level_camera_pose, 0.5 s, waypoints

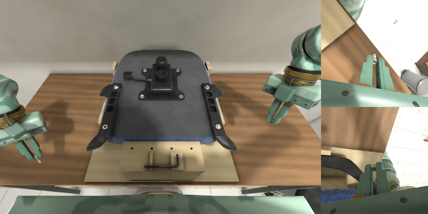R 346 350 210, -1 94 -34, 46 -30 -84, 8. L -375 402 116, 0 92 -40, -77 -26 -59, 8. Base. Head 0 54. Camera 1387, 0 81 58, 100 0 0
R587588302499594466546470416008 L406601279500592460423474441008 B500500500 E500500

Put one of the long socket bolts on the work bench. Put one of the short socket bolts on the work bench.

R598610292499589455450461423000 L406628277500585447401493489000 B500499500
